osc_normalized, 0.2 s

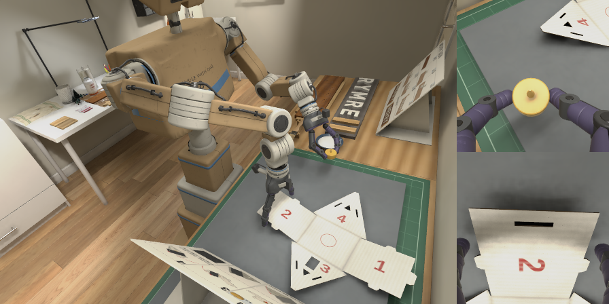R 461 -206 889, 0 0 -100, 19 98 0, 126, tips 0 -74 146, 0 74 147. L 544 42 943, 58 -38 -72, -54 -84 0, 33, tips 0 23 146, 0 -26 147. Base. Camera 677 -685 1529, -49 62 -61, 84 52 -14

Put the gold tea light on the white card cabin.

[-0.003, 0.001, -0.050, 0.000, 0.000, 0.000, -1.00, 0.000, 0.000, 0.000, 0.000, 0.000, 0.000, 0.000, 0.000, 0.000, 0.000, 0.000, 0.000, 0.71, 0.000, 0.000, 0.000, 0.000, 0.000, 0.000, 0.000, 0.000, 0.000]
